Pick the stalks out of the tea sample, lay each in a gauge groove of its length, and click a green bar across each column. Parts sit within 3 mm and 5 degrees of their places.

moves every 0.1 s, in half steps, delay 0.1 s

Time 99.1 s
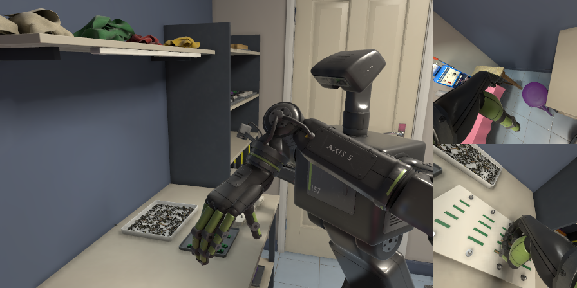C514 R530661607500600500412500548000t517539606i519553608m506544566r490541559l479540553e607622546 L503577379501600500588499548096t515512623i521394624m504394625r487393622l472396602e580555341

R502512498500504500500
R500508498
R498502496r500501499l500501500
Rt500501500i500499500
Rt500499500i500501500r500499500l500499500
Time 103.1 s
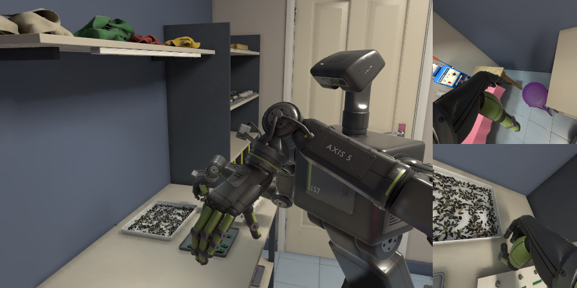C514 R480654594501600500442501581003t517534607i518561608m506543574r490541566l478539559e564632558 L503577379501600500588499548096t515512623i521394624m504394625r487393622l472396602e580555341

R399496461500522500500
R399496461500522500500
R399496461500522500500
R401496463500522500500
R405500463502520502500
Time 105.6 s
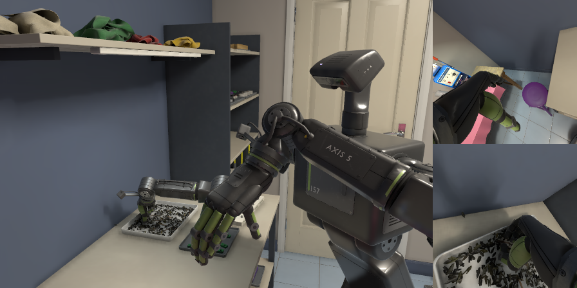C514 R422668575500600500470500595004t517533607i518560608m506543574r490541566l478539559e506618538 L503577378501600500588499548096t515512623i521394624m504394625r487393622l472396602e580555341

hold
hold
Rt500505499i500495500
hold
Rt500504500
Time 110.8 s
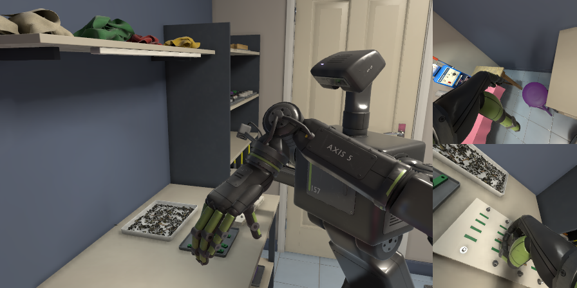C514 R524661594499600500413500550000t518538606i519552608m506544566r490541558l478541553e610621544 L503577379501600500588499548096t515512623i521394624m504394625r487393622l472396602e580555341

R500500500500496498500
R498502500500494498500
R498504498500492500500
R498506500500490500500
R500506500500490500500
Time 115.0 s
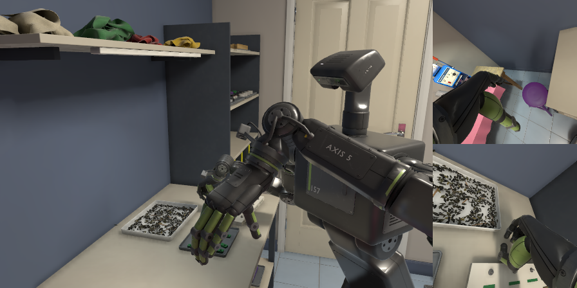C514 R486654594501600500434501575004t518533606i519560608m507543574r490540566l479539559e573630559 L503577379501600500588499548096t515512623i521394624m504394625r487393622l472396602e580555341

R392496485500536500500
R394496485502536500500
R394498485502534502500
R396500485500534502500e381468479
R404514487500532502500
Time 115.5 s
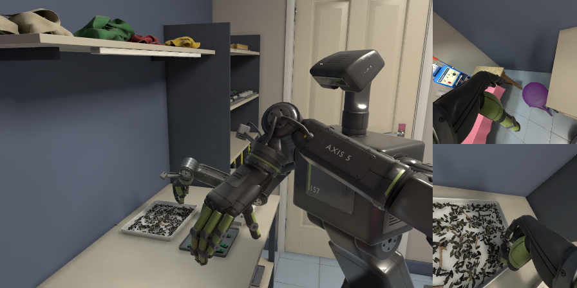C514 R456654591501600500462500592004t518533606i519560608m507543574r490540566l479539559e538628557 L503577379501600500588499548096t515512623i521394624m504394625r487393622l472396602e580555341

R418528488502526500500
R440534490500518500500
R462526493500512502500
R484516494
hold
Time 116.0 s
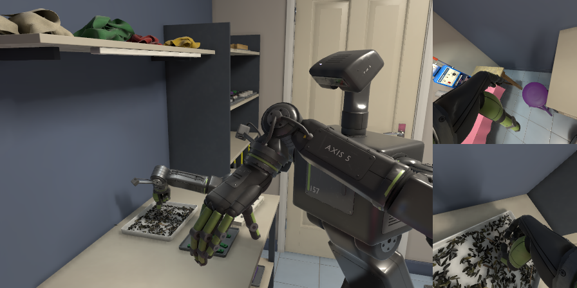C514 R436661589501600500484500599004t518533606i519560608m507543574r490540566l479539559e515620549 L503577378501600500588499548096t515512623i521394624m504394625r487393622l472396602e580555341

R504500498500500502500
hold
R502498498
R500498498
R490508496500496500500
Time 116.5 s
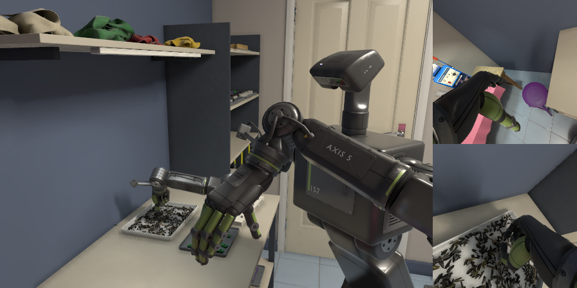C514 R435662588500600500485500599004t518533606i519560608m507543574r490540566l479539559e514620548 L503577378501600500588499548096t515512623i521394624m504394625r487393622l472396602e580555341

R482518495498494502500
R482522495498494502500
R486518494
R492514496
R498508498
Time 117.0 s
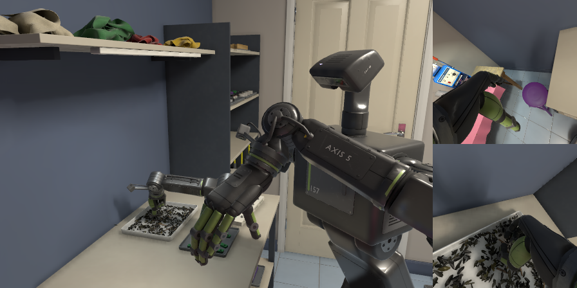C514 R431667587500600499481501598004t518533606i519560608m507543574r490540566l479539559e511618546 L503577378501600500588499548096t515512623i521394624m504394625r487393622l472396602e580555341

R502504498
R502500498
Ri499500500
Rt500505500i500496500
hold
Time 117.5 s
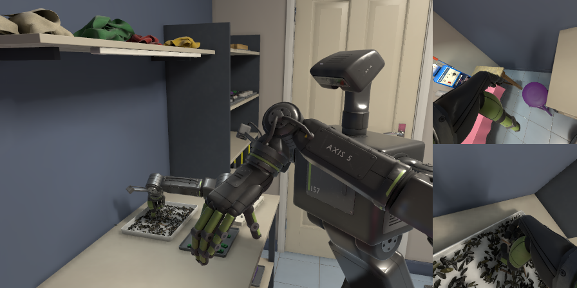C514 R430668587499600500481500598003t518533606i518560607m507543574r490540566l479539559e510618545 L503577378501600500588499548096t515512623i521394624m504394625r487393622l472396602e580555341

Ri501496500
Ri501495500
hold
Rt500501500i500496500
Rt500503500i500496500
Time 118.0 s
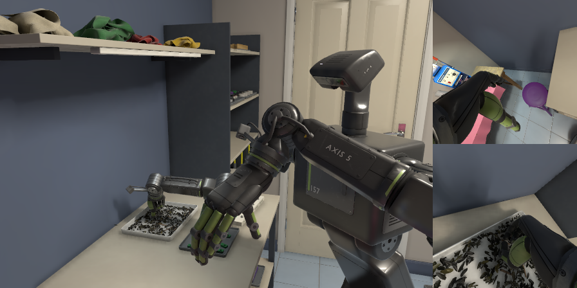C514 R430668587499600500481500598000t518538606i519555608m507543574r490540566l479539559e510618545 L503577379501600500588499548096t515512623i521394624m504394625r487393622l472396602e580555341

Ri500496500
Rt500500499i500499499
Rt500503498i501496498m500500498r500500498l500501498
R504500498t500504498m500500497r500500497l501500497
R504494498m500500497r500500497l501500497
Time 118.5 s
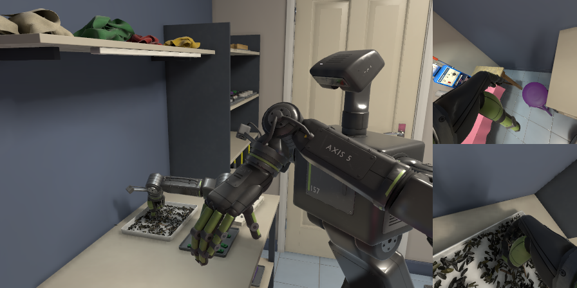C514 R430668587499600500481500598000t518539606i519554608m507543574r490540566l479539559e510618545 L503577378501600500588499548096t515512623i521394624m504394625r487393622l472396602e580555341

R504484498m500500497r500500497l501500498
R502466500m500500497r500500497l500500498
R502452502m500500497r500500497l500500498
R504464500
Rm500500497r500501498l500501498
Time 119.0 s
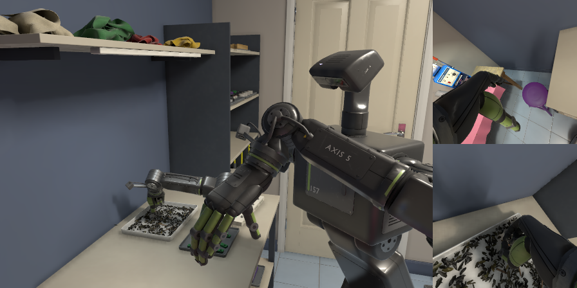C514 R430662587500600500481500598000t518539607i519553608m507543569r490540561l479539555e511618546 L503577378501600500588499548096t515512623i521394624m504394625r487393622l472396602e580555341

hold
hold
Rm500501499r499501499l500501499
R504494500
R522482497502494500500
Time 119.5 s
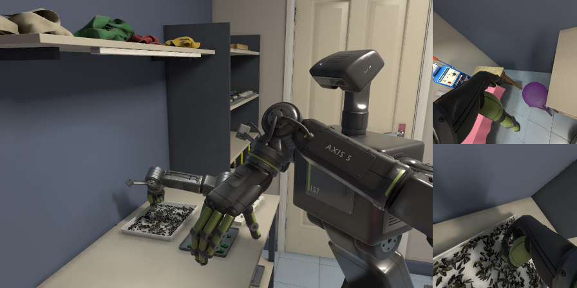C514 R430661587500600499481500598000t518539607i519553608m507544566r490541559l479540553e511617546 L503577378501600500588499548096t515512623i521394624m504394625r487393622l472396602e580555341

R544468495502488500500
R570466492500478500500
R592468489498472500500
R606480489500468500500
R610492487500466498500
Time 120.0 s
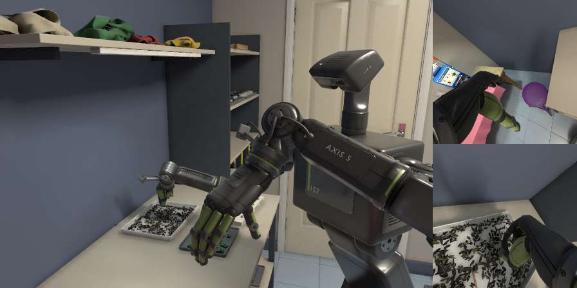C514 R446654585499600500464500593000t518539607i519553608m507544565r490542558l478541552e533627555 L503577379501600500588499548096t515512623i521394624m504394625r487393622l472396602e580555341

R610498487500466498500
R610500489498466498500e625516516
R610500489498464500500
R610498489500464500500
R610498487500466500500
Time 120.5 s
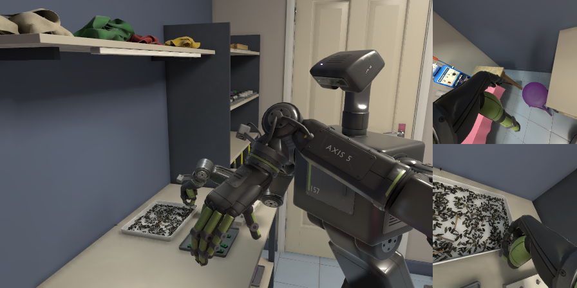C514 R472654582500600500438500578000t518539607i519553608m507544565r490542558l478541552e560631558 L503577378501600500588499548096t515512623i521394624m504394625r487393622l472396602e580555341

R610498487500466498500
R610498489500466498500
R608500489500466500500
R602510487498468500500
R592520489498472500500
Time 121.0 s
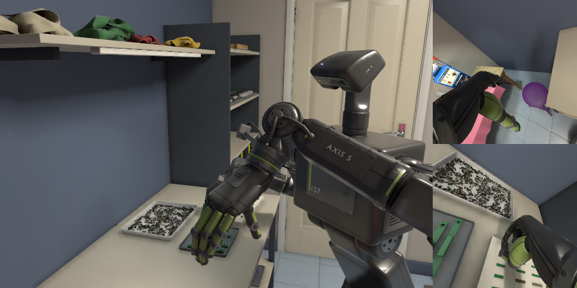C514 R502654579500600501416500554000t518539607i519553608m507544565r490542558l478541552e595626553 L503577379501600500588499548096t515512623i521394624m504394625r487393622l472396602e580555341

R564530492500480500500
R532534495500490500500
R510524498
hold
R500500500
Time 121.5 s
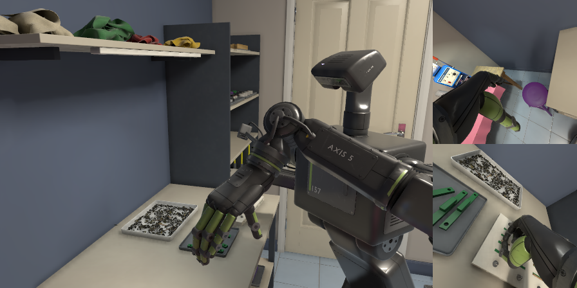C514 R516661577500600500409500540000t518539607i519553608m507544565r490542558l478541552e610620545 L504577378501600500588499548096t515512623i521394624m504394625r487393622l472396602e580555341

hold
R502500500
R502506500
R500512502
R500514502
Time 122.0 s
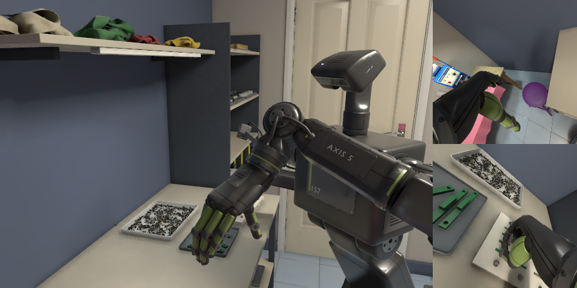C514 R516662577500600500409500541000t518539607i519553608m507544565r490542558l478541552e610620545 L503577378501600500588499548096t515512623i521394624m504394625r487393622l472396602e580555341

R500512500
R500506498
R500502496t500503498
Rt500501499i500499499
Rt500499500i500501500
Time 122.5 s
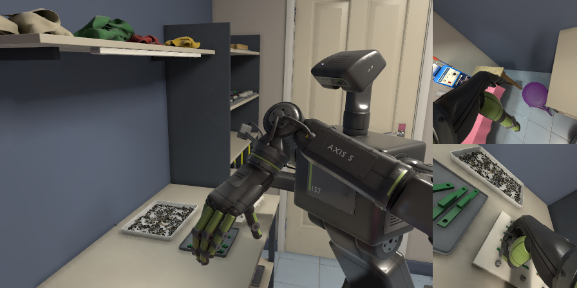C514 R516664577500600500409500541000t518539607i519553608m507544565r490542558l478541552e610621544 L504577378501600500588499548096t515512623i521394624m504394625r487393622l472396602e580555341

Rt500497500i500503500
Rt500495501i500506501
Rt500492502i499508501m500499504r500500502l500500502
Ri499508501m500500506l500500503
Rt500494500i499506500m500500506r501497504l500499503
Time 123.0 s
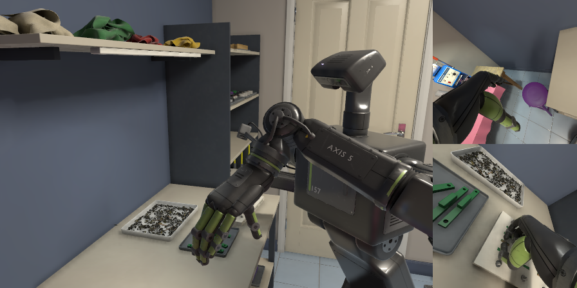C514 R516664577500600500409500541002t518534607i519559608m507544567r490541559l478541553e610621544 L504577378501600500588499548096t515512623i521394624m504394625r487393622l472396602e580555341

R500500500i499504500m499500505r501498504
R500496500t500497500r500499505l501498505
R502488500t500502499i500497499r500501503l501499503
R510472514t500504499i500495499m500500497r500501499l501500500
R515464530r500500497l501500497
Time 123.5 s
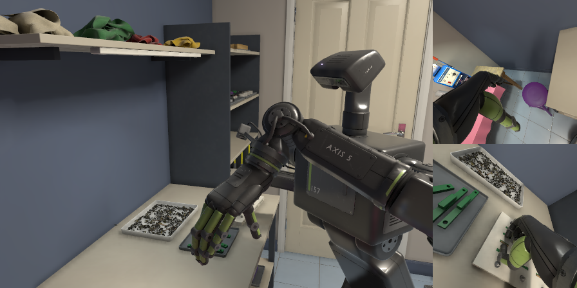C514 R516662577500600500409500541005t518532606i518562607m506544573r490540565l479539559e610620545 L503577379501600500588499548096t515512623i521394624m504394625r487393622l472396602e580555341

R513474524m500500497r500500497l500500497
R504490510t500498501i500500501m500500503r500500503l500500503
Rt500500501i500498500m500500502r500501502l500500502
Rt500498501i500501501m500500502r500500502
Rm500500502r500500501l500500501
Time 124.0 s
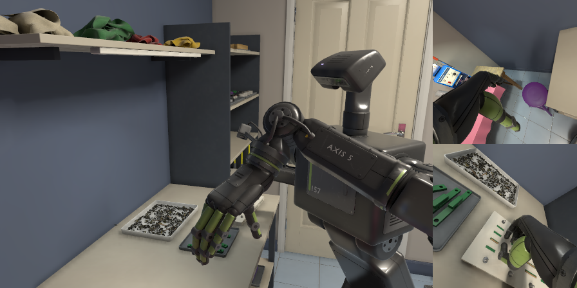C514 R518658582500600500409500541002t518534606i518560608m506543572r491540565l479539558e611617548 L503577379501600500588499548096t515512623i521394624m504394625r487393622l472396602e580555341

hold
R492492502
R470478509500496500500
R444472516500492500500
R417480524500488500500e421522552
R401488529500486500500e401528551
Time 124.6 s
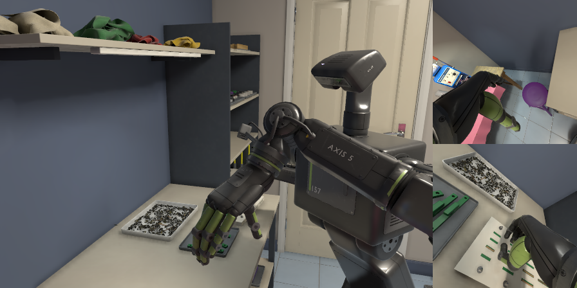C514 R512655583500600500407500538003t518533606i518561608m506543574r491540566l479539559e606616554 L504577378501600500588499548096t515512623i521394624m504394625r487393622l472396602e580555341

R395492529500486500500
R397496529500486500500
R399498529500486502500
R399496529502486502500
R399496527502484502500
